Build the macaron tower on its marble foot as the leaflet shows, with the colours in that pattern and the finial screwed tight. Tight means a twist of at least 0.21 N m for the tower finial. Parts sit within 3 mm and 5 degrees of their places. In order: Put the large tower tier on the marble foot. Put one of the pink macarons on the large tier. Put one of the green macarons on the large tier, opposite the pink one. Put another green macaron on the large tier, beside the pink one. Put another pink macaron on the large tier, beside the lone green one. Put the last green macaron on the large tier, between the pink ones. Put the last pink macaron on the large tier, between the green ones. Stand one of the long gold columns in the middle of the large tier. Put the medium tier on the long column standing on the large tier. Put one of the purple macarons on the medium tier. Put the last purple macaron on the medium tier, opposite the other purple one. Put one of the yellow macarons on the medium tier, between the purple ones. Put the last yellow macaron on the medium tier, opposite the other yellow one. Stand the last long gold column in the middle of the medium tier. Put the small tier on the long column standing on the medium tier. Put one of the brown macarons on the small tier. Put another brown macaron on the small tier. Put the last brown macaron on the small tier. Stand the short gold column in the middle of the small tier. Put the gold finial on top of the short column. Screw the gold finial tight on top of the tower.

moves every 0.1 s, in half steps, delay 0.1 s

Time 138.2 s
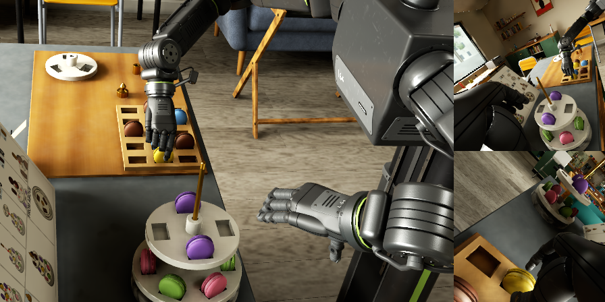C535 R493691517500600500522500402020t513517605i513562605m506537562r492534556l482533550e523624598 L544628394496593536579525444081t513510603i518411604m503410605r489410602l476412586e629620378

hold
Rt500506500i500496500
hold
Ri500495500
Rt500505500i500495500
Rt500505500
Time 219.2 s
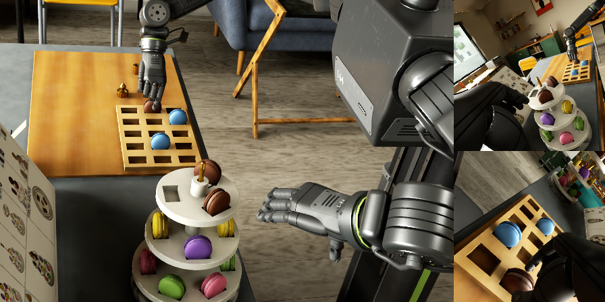C535 R482691566492600505522506403017t512518604i513560606m506536562r492533556l483533550e538616615 L544628394496593536579525444081t513510603i518411604m503410605r489410602l476412586e629621378

hold
hold
Rt500503500i500496500
Rt500505500i500494500
Rt500505500i500494500
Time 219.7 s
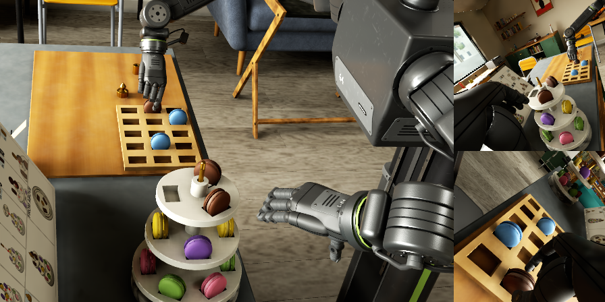C535 R482691566492600505522507403015t513519604i513558606m506536562r492533556l483533550e538616615 L544628394496593536579525444081t513510603i518411604m503410605r489410602l476412586e629621378

Rt500505500i500494500
Rt500502499i500496499
Rt501507498i501492497m500500498r500500498l500500498
R502496502t501508498i501492497m500500497
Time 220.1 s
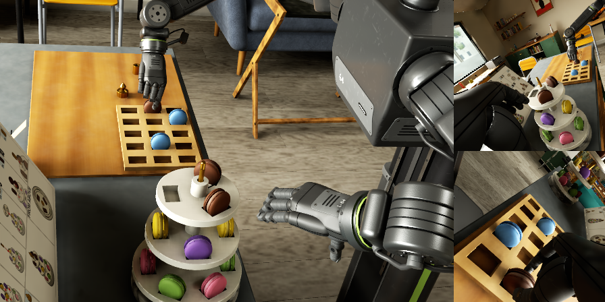C535 R482691566492600505522507403012t512521605i513555606m506536562r492533556l483533550e538616615 L544628394496593536579525444081t513510603i518411604m503410605r489410602l476412586e629621378

R502480500502502502500t501509498i501492498r500500497
R502456496502504500500m500500497l501500498
R502432472502522492500m500500497r500500498
R503414442503540482500r500500498l500500498
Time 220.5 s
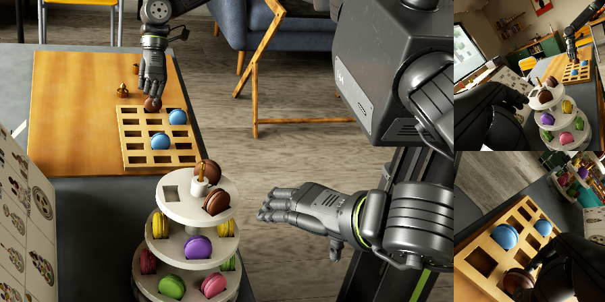C535 R482687566492600506520507402011t513522604i513554605m506536559r492533553l483533548e539615615 L544628394496593536579525444081t513510603i518411604m503410605r489410602l476412586e629621378

R506414404502554474500
R509420374500560472500m500500498r500500498l500500498
R512428356498560472500e454482469
R515434347496556474500
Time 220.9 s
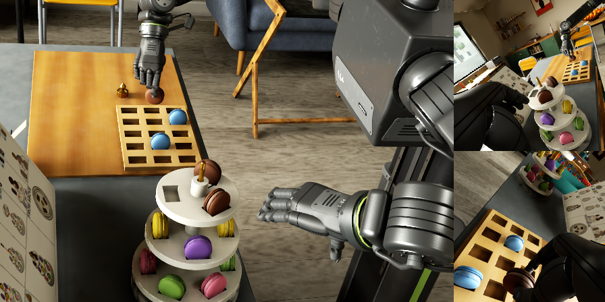C535 R483674551507599507493508401011t513522604i513554605m506537556r492533551l482533546e537612614 L544628394496593536579525444081t513510603i518411604m503410605r489410602l476412586e629621378

R515438345493554476500t500508498m500501498r499501499l500501499
R517442345491552477500
R519444345489550479500
R521444345487548479500e436480432
